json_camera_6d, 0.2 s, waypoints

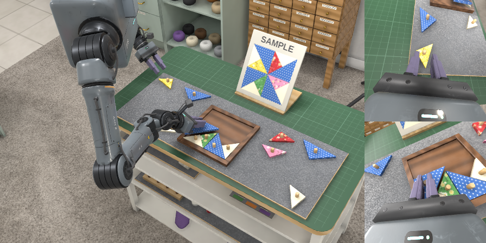R 72 4 1636, 70 5 72, 59 54 -61, 12. L -101 -239 1888, 62 79 1, -69 55 -47, 30. Base. Camera 1217, -9 -71 -70
{"right": {"position": [0.072, 0.004, 1.636], "rotation": [0.411, -0.844, -0.346, 0.588, 0.535, -0.606], "gripper": 0.012}, "left": {"position": [-0.101, -0.239, 1.888], "rotation": [0.375, -0.282, -0.883, -0.691, 0.550, -0.469], "gripper": 0.030}, "base": [0.000, 0.000, 0.000]}

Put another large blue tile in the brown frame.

{"right": {"position": [0.073, 0.007, 1.640], "rotation": [0.410, -0.844, -0.346, 0.589, 0.535, -0.606], "gripper": 0.000}, "left": {"position": [-0.101, -0.239, 1.888], "rotation": [0.375, -0.282, -0.883, -0.691, 0.550, -0.469], "gripper": 0.030}, "base": [0.000, 0.000, 0.000]}
